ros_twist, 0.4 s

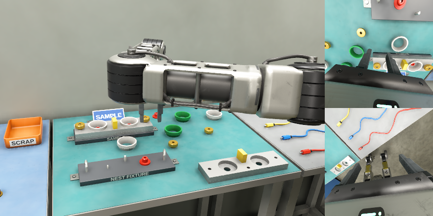R 388 -110 279, 0 0 -100, 0 -100 0, 110. L 389 508 88, 6 1 -100, -18 98 0, 42. Base. Camera -422 438 491, 91 4 -41, 6 -100 4

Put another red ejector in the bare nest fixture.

right_twist: {linear: {x: 0.000, y: 0.000, z: 0.000}, angular: {x: 0.00, y: 0.00, z: 0.00}}
right_gripper: {position: 0.110}
left_twist: {linear: {x: 0.221, y: 0.000, z: -0.006}, angular: {x: 0.02, y: -0.12, z: 0.30}}
left_gripper: {position: 0.042}
cmd_vel: {linear: {x: 0.000, y: 0.000}, angular: {z: 0.000}}
